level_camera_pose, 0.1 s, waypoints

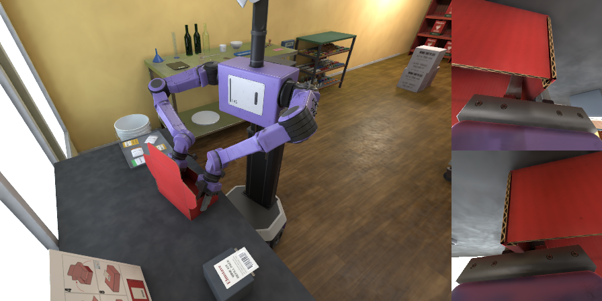R -271 738 746, -38 86 -33, 71 5 -70, 15. L -112 730 590, -34 87 -37, 72 -1 -69, 21. Base. Camera 763, -1 61 80, 100 2 0
R432685436462586467571505430015 L472682397466587463572499431021 B500500500

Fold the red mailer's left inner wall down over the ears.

R431688436460586467571506430013 L472684396469585458573493431011 B500500499
